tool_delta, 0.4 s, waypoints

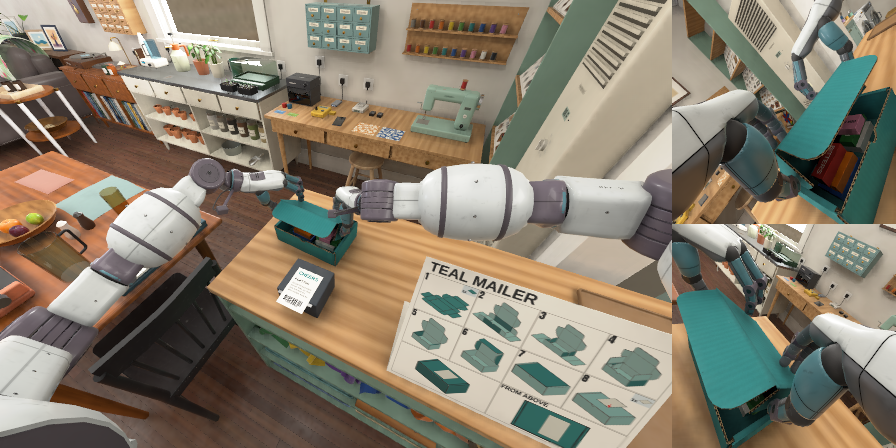R 16 537 532, -16 98 12, -17 -15 97, 54, tips 21 21 153, 30 95 155, 6 95 154. L -154 529 614, 37 89 27, -85 44 -29, 56, tips 21 -20 153, 30 -96 155, 6 -97 154. Base. Head 6 46. Camera 660, 0 72 70, 100 0 0

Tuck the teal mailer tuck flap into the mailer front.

R500499501501500500497t500502500i500497500m500499500 L491486464481501482532t500517500i500483500m500484500 B500500500
